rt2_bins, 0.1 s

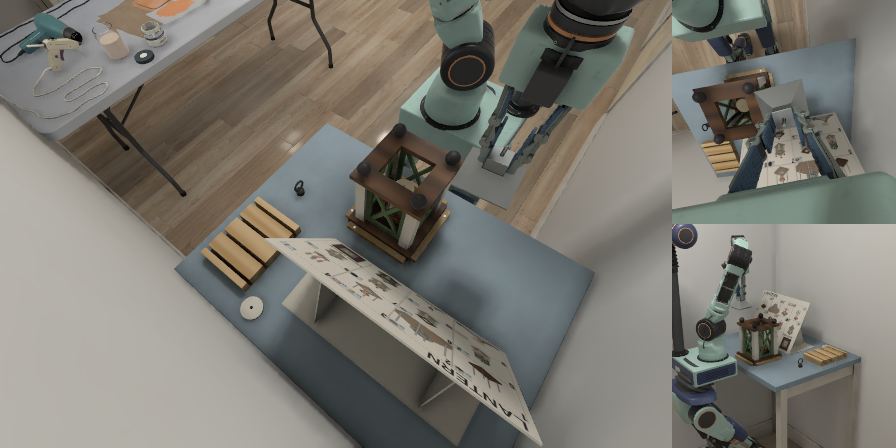R 306 182 313, 1 0 -100, -9 100 0, 31. Base. Camera 692 203 698, -33 -33 -88, -63 78 -6

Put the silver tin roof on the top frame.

0 131 109 129 128 128 125 218 128 128 128
